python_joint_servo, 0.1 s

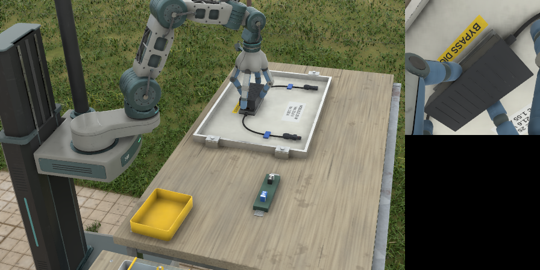R joints -29 -7 17 95 0 68 41, 521 310 54, 0 0 -100, 100 -9 0, 49, tips 0 -30 156, 97 0 156, 0 37 157, -97 0 156. Torso joints 526. Base. Camera 809 -1336 898, -24 82 -52, 97 25 -4
arm.servo_j([-0.512, -0.114, 0.304, 1.661, 0.001, 1.181, 0.714])
arm.gripper.move(0.049)
arm.move_thumb(0.000, -0.030, 0.156)
arm.move_index(0.097, 0.000, 0.156)
arm.move_middle(0.000, 0.037, 0.157)
arm.move_ring(-0.097, 0.000, 0.156)
torso.move(0.526)
base.move(0.000, 0.000, 0.000)

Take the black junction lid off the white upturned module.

arm.servo_j([-0.506, -0.106, 0.318, 1.564, 0.002, 1.262, 0.698])
arm.gripper.move(0.034)
arm.move_thumb(0.000, 0.001, 0.138)
arm.move_middle(0.000, -0.011, 0.127)
